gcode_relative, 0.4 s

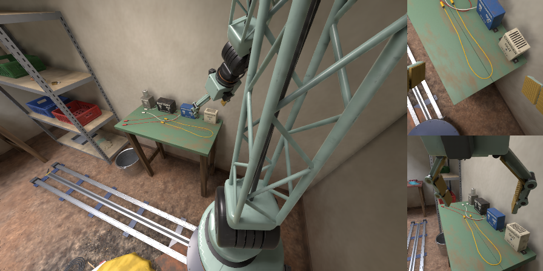R 436 -350 285, 46 -15 -88, -28 -96 2, 176. Base. Camera 34 149 711, 47 -53 -70, -75 -66 0

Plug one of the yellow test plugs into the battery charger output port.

G91 G1 X0.1 Y0.1 Z-35.6 A0.0 B0.0 C0.0 S176.0
